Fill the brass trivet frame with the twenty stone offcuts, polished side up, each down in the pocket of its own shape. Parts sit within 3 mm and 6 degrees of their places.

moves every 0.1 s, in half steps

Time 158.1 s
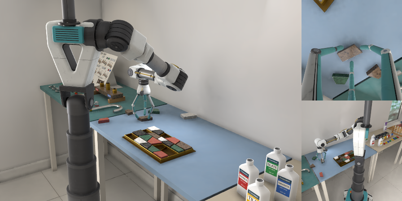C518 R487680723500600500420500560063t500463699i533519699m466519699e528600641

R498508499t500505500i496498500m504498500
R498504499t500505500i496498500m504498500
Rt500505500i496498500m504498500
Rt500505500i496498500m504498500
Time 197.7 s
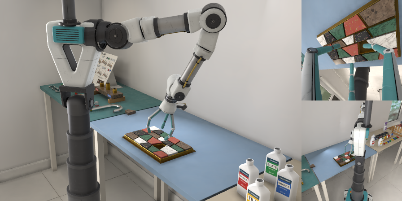C518 R510667633475593525466516407086t500450699i543525700m457525700e557523578

R426512611536470531500
R420508613534466530500
R415506615534460530500
R410504614531454526500e497642518
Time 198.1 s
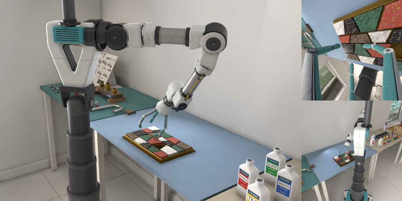C518 R494668654451579537481532407086t500450699i543525700m457525700e558543576

R406502613530450525500e493642540
R402498612528444519500e489636568
R401498610525440515500e486624594
R408494606524438510500e480608610
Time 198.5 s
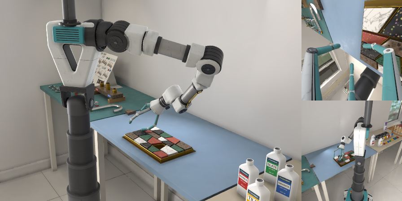C518 R477668672431565531504546411086t500450699i543525700m457525700e557566585

R417494599520436503500e474594624
R426494597517434495500
R437498598515436487500
R447504603516438477500
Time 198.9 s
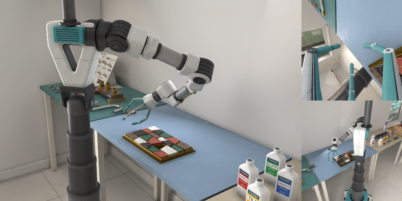C518 R464668688423563509536555424086t500450699i543525700m457525700e552581608

R458512612520444469500
R467514622524448462500
R476514630527452457500
R483504634528454452500
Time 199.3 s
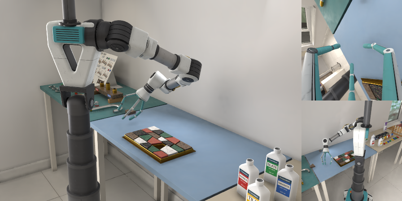C518 R459671707436577495567553448086t500450699i543525700m457525700e542585635

R489496632526458453500
R493486625523462452500
R495478612520466455500
R498470599516470456500
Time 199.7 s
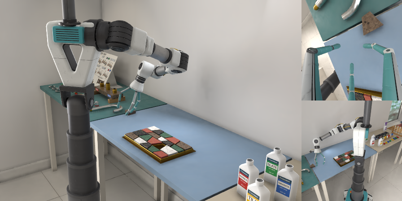C518 R459672729460591494589537473086t500450699i543525700m457525700e529579658

R501464587512476457500
R504462578511480459500
R505460567510482464500
R507462558507486469500
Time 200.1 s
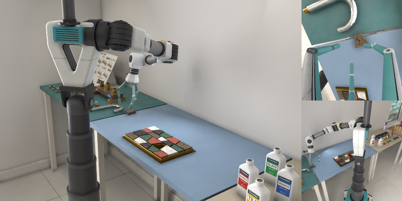C518 R461667742481598496597519487086t500450699i543525700m457525700e518571672

R506464548507488473500
R503468539506492477500
R502474529505494482500
R501480518503496489500
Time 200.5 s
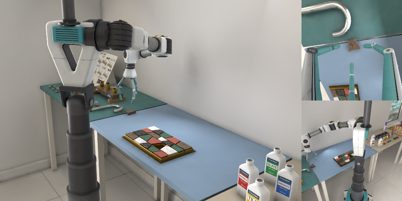C518 R463662750496600499600504494086t500450699i543525700m457525700e511565678

R500488508502498493500
hold
R498496499
hold
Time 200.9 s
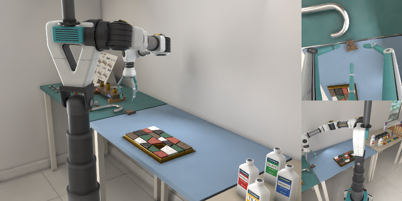C518 R464660752500600500600500495086t500450699i543525700m457525700e510564679

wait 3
R497498497
hold
hold
R499498496
hold
hold
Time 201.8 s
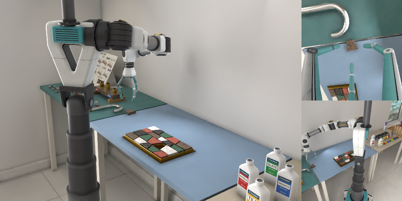C518 R464660752500600500600500495086t500450699i543525700m457525700e510564679

R498498499500506500500t500501500i499499500m501499500
R498496499500518500500t500505500i496497500m504497500
R498496499500544500500
R498496499500570500500t500502500
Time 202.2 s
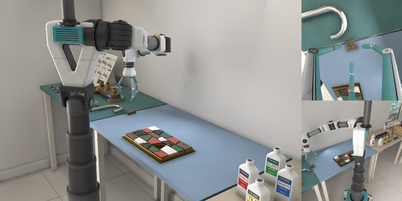C518 R464660752500600500598500481078t500454699i539522700m460522700e510564679

R498498499500592500500t500507500i491495499m509495499
R498498499500606500500t500503500i497498500m503498500
R497498497500612500500t500499500i502501500m499501500
R497498497500616500500t500497500
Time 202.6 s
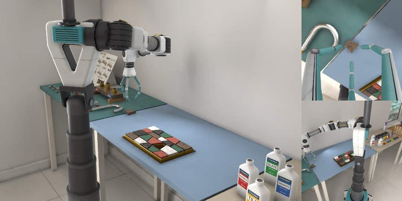C518 R464660752500600500569500428073t500456699i537521699m463521700e510564679

R497506497500616500500
R498518499500616500500
R498534499500610500500
R498548499500598500500
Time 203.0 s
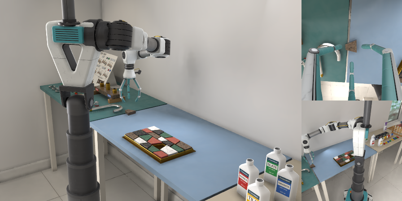C518 R464664752500600500510500401075t500456699i538522699m462522699e510567678

R499556498499574498500
R499556498499546498500
R498548499500522500500
R496536499
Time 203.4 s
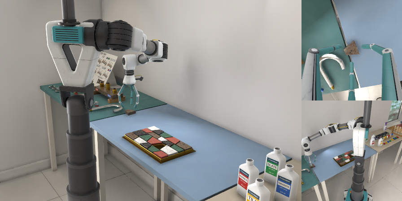C518 R464673752500600499483499402075t500456699i538522699m462522699e506572678

hold
R498508499
hold
hold
